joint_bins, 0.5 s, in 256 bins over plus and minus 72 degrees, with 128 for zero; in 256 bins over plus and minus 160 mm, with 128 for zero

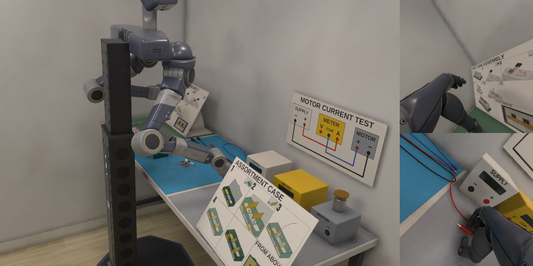R joints -42 -43 40 99 36 -29 -11, 306 -322 -5, 1 0 -100, 100 7 1, 13, tips 17 27 106, 18 67 107, 6 43 74, -10 41 66, -21 39 60. L joints -5 -54 17 131 -68 -48 99, 255 441 231, 39 51 -76, -35 -69 -64, 96, tips 15 12 123, 21 -106 124, 4 -106 125, -13 -107 122, -28 -104 102. Torso joints 698. Base. Camera -425 -1477 811, 40 84 -36, 91 -42 4

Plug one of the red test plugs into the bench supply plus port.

128 128 128 128 128 128 128 13 128 132 128 129 123 128 128 128 128 128 128 128 128 128 128 128 128 128 128 128 128 128 255 128 128 128 128 128 128 128 128 128 128 128 128 128 128 128 128 128 128 128
